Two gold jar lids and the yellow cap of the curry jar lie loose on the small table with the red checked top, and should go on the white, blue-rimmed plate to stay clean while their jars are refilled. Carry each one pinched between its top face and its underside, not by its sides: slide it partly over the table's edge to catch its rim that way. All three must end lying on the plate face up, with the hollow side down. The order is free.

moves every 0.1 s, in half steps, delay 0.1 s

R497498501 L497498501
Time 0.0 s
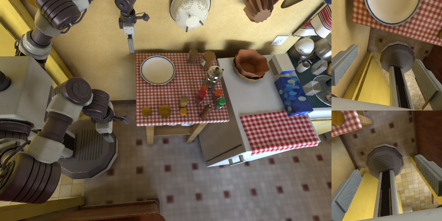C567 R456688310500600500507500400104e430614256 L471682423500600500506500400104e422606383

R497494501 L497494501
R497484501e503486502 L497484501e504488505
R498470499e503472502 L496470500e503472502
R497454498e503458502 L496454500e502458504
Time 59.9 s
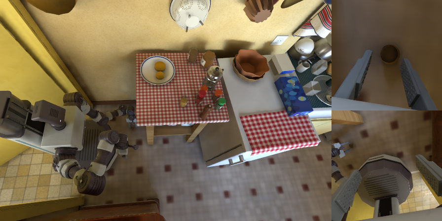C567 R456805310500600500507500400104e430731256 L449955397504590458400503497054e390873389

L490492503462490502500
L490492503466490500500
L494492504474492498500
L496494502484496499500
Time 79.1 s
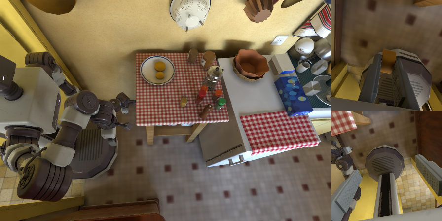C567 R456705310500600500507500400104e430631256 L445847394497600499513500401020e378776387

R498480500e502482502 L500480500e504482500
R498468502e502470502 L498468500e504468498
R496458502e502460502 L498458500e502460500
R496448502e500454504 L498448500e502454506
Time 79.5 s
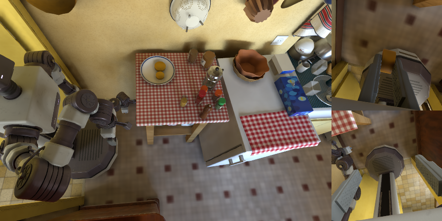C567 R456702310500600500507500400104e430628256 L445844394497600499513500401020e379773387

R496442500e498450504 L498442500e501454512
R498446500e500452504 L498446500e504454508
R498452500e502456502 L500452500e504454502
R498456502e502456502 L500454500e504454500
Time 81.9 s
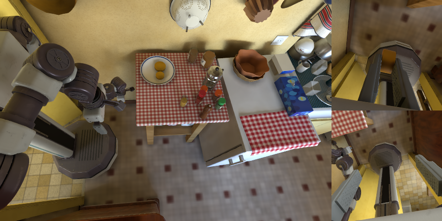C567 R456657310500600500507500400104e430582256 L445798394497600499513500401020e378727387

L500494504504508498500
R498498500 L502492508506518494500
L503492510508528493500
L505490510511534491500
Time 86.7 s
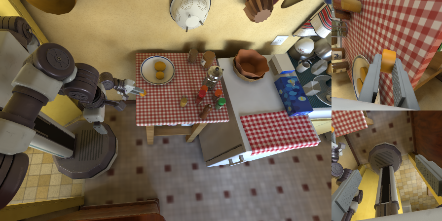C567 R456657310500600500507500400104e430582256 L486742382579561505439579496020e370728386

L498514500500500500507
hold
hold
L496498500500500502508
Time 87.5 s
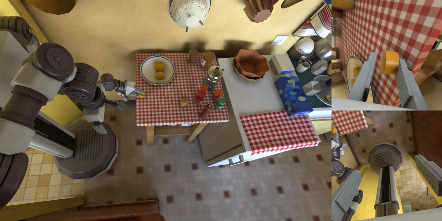C567 R456656310500600500507500400104e430582256 L485746382576565505435576495036e370728386

L476500499500500508500
L478498499
L486498499500500504500
L492500500500500502500
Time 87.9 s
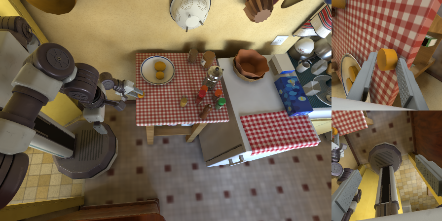C567 R456657310500600500507500400104e430582256 L481746381571570505430572495036e372728388

hold
hold
hold
L498498502
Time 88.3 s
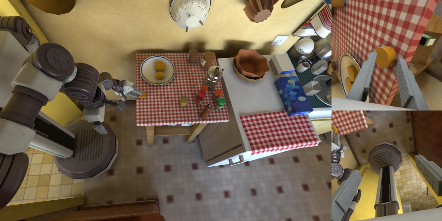C567 R456657310500600500507500400104e430582256 L481746381571571505430571495036e372728388

L498494502500500498500
L496474504501500490500e490502495
L500452504501500482500e482502499
L518446507502500474500
L540458506502500470500
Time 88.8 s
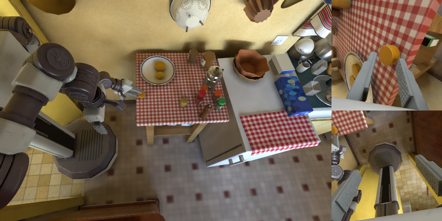C567 R456657310500600500507500400104e430582256 L481742382575566505434575495036e371729388

L552478505502500472500
L550490501501502476500
L532496500
L512498501
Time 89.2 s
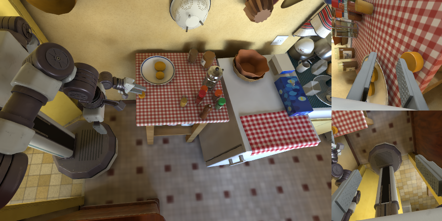C567 R456656310500600500507500400104e430582256 L489737383585552506448585497036e370728391

L500496500498500498500
hold
hold
hold
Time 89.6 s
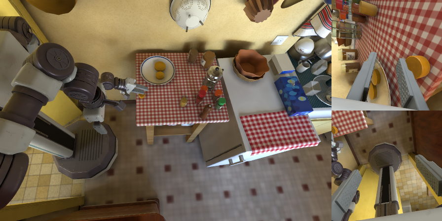C567 R456656310500600500507500400104e430582256 L491736383587550505450587496036e370728392

hold
L498508500
L498516500
L496520500
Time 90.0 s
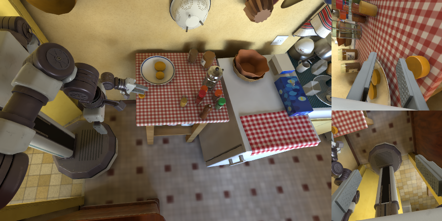C567 R456657310500600500507500400104e430582256 L491737383587550505450587496036e370728392

L496516500
L488510499
L478506499
L470506498
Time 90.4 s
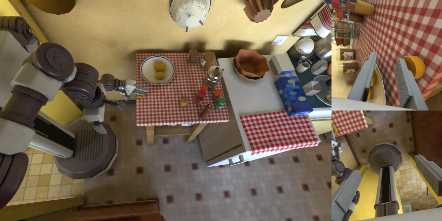C567 R456656310500600500507500400104e430582256 L491740383587549505451587496035e368729393

L468506500
L470506500
L474506500
L482506499
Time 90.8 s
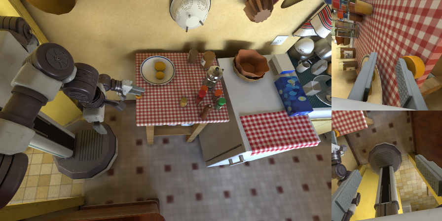C567 R456656310500600500507500400104e430582256 L486740382587549505451587496034e363729393

hold
hold
hold
L490486501500500496500
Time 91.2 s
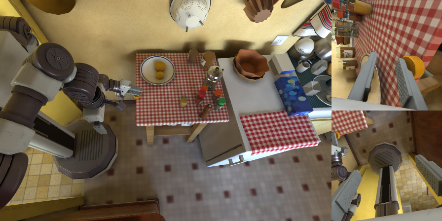C567 R456656310500600500507500400104e430582256 L484740382587549505451587496034e361729393

L482468501501500488500
L464466498501500476500
L448478497502500466500
L436494496502500462500
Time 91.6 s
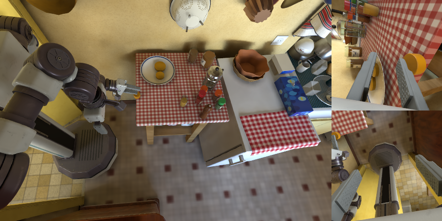C567 R456657310500600500507500400104e430582256 L480735382592540505460592497036e356729393

L438506496502500460500
L456538497502500462500
L476564499502500466500
L502564498502500472500
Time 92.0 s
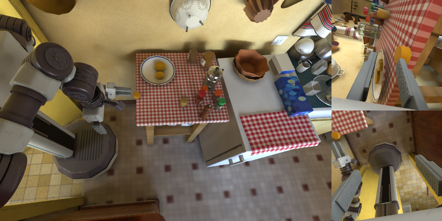C567 R456656310500600500507500400104e430582256 L469739381599515506485599499036e340726398

L520544499501500480500
L532518502501500486500
L532506504500500492500
L522498503
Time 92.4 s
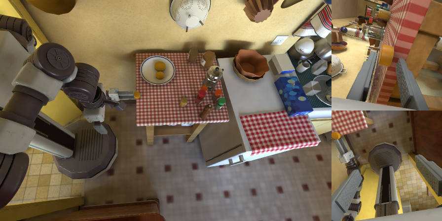C567 R456657310500600500507500400104e430582256 L474747381600502506498600499036e344727397

hold
hold
hold
hold
hold
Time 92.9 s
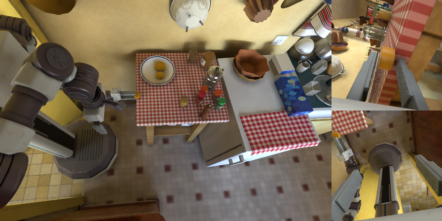C567 R456656310500600500507500400104e430582256 L476747382600501506499600499036e347727397

L496498500
hold
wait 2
L502500502500500500490
L504498502500500500478
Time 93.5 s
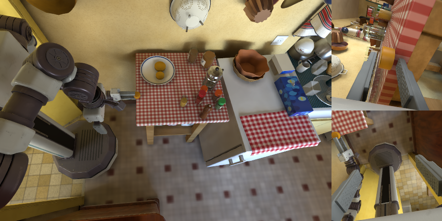C567 R456656310500600500507500400104e430582256 L475747381600502506498600499036e347727397

L504498502
hold
hold
hold
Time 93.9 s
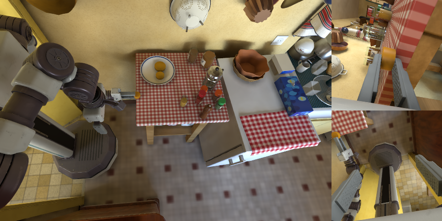C567 R456656310500600500507500400104e430582256 L476747382600501506499600499021e347727397

L498498502
L498494502500500502490
L498474502499500510500
L500454502499500518500
L505438512496496528500
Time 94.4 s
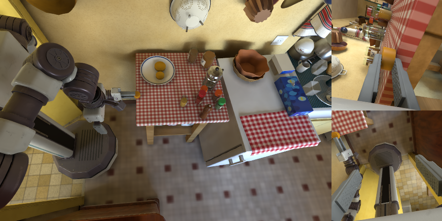C567 R456657310500600500507500400104e430582256 L476746382600504506496600499020e347727398

L514438529496492532500
L527452554494486532500
L538472572494482532500
L545486587492478532500
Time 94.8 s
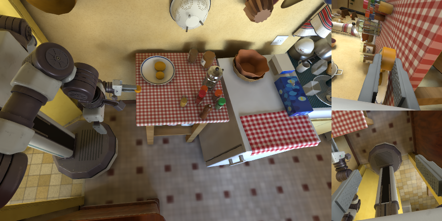C567 R456656310500600500507500400104e430582256 L479735387597524510476597496020e350728397

L544494591492478530500
L546504597492478530500
L546512597494478530500
L544518595494480528500
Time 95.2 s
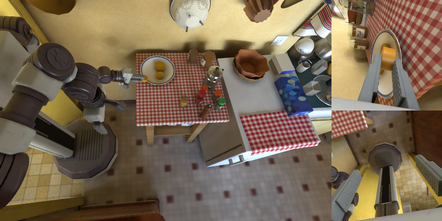C567 R456657310500600500507500400104e430582256 L488733405587544522458590487020e366729397

L543520589494480526500
L534518572495484520500
L521512547497490514500
L509506525
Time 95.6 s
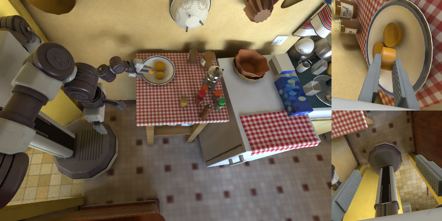C567 R456657310500600500507500400104e430582256 L497737422575559530446581477020e383726401

L500500508500498502500
L496498500
hold
hold
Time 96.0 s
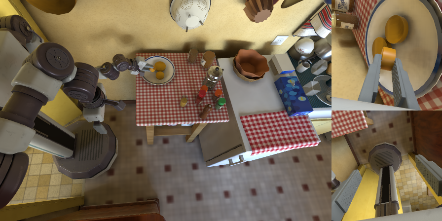C567 R456656310500600500507500400104e430582256 L498738425572561532444579475020e386725402

hold
L500514498
L498526498e495504482
L498532498
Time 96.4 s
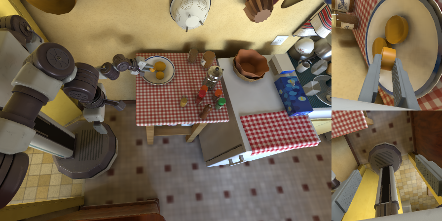C567 R456656310500600500507500400104e430582256 L499739425572561532444579475020e386725402

L498522498500500500510
L498512500500500500507
hold
hold
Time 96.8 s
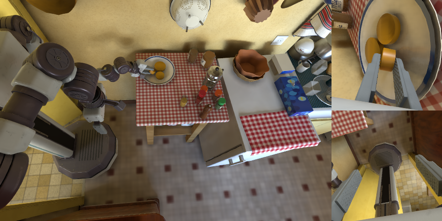C567 R456656310500600500507500400104e430582256 L499744425572561532444579475027e384726399

L498498500500500500508
L494500498496500508500
L490500497493500514508
L486496495493500514500
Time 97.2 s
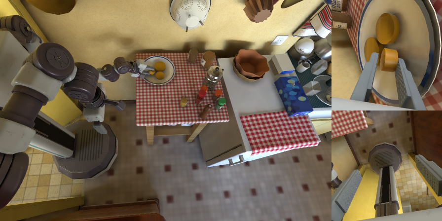C567 R456656310500600500507500400104e430582256 L498744425571563531442578475034e385726399

L482492493495500512500
L480492493498500508500
L482492493498500506500
L488494495
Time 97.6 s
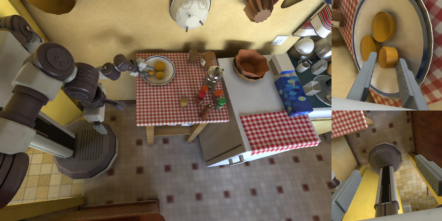C567 R456657310500600500507500400104e430582256 L496744423566569529436572472036e387725402

hold
hold
hold
L488472497502500494500
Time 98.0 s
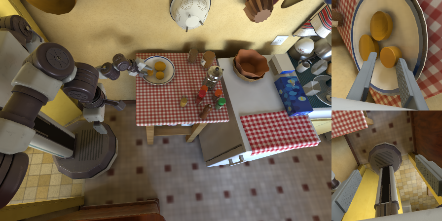C567 R456656310500600500507500400104e430582256 L494743423565571528435571471036e387725404

L478444495505500488513
L472424502507500484500e498486568
L471422512507500482526e502482568
L475428520509500483500e497486554
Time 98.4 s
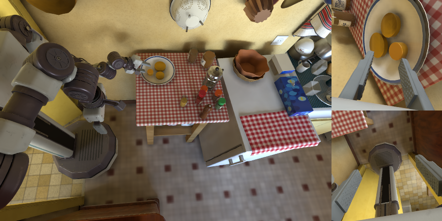C567 R456656310500600500507500400104e430582256 L491733423570564530441577474050e386723412

L478436525509500483525e489490541
L480442527507500482500
L480442529507500482524
L478442529507500482500
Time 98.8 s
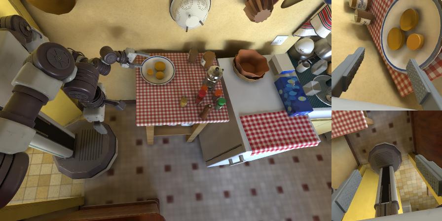C567 R456657310500600500507500400104e430582256 L487721428577554533451584478082e383721421

L478444527507500484519
L481452523507500486500
L485460519505498488500
L491476509502498492500
